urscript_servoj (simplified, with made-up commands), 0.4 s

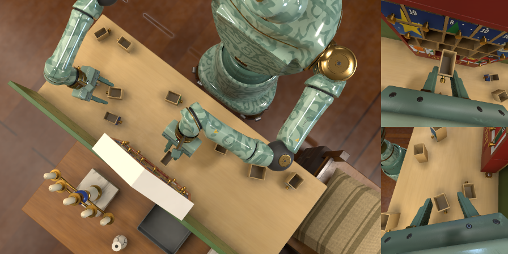R joints 94 48 -89 60 157 -108 -66, 566 -310 116, -19 54 -82, 94 35 1, 58. L joints 89 12 -67 97 90 -127 115, 587 17 219, 56 -1 -83, -2 -100 0, 29. Torso joints 254. Base. Camera 569 84 1335, -8 -6 -100, -62 79 0
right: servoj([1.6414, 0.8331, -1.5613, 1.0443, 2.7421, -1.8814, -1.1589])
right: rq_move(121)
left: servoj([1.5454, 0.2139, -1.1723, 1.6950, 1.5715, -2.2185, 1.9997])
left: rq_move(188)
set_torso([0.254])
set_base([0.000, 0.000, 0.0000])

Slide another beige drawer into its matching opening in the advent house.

right: servoj([1.5088, 0.7468, -1.3942, 0.8105, 2.7023, -2.1190, -1.3084])
left: servoj([1.5424, 0.1814, -1.1503, 1.5918, 1.5167, -2.1690, 1.9125])
left: rq_move(255)
set_base([0.000, 0.000, -0.0001])
